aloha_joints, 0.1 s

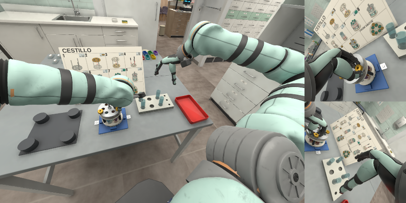R joints 135 118 -112 128 113 -74 48, 412 -363 241, 0 0 -100, 98 18 0, 81, tips 13 -10 103, 20 89 104, 6 90 105. L joints 127 11 -103 86 101 -78 131, 467 -149 115, 0 0 -100, -100 -1 0, 15, tips 12 -25 104, 20 -53 105, 5 -53 105. Torso joints 222. Base. Camera 139 -56 497, 52 -47 -71, -60 -80 9
[2.211, 0.186, -1.795, 1.504, 1.769, -1.367, 2.279, 0.19, 0.012, -0.025, 0.104, 0.020, -0.053, 0.105, 0.005, -0.053, 0.105, 2.362, 2.065, -1.947, 2.238, 1.976, -1.296, 0.834, 1.00, 0.013, -0.010, 0.103, 0.020, 0.089, 0.104, 0.006, 0.090, 0.105, 0.222, 0.000, 0.000, 0.000]

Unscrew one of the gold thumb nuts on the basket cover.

[2.213, 0.185, -1.794, 1.503, 1.771, -1.369, 2.277, 0.01, 0.014, -0.031, 0.103, 0.019, -0.050, 0.105, 0.005, -0.051, 0.105, 2.362, 2.067, -1.947, 2.238, 1.977, -1.295, 0.833, 1.00, 0.013, -0.010, 0.103, 0.020, 0.089, 0.104, 0.005, 0.090, 0.105, 0.222, 0.000, 0.000, 0.000]
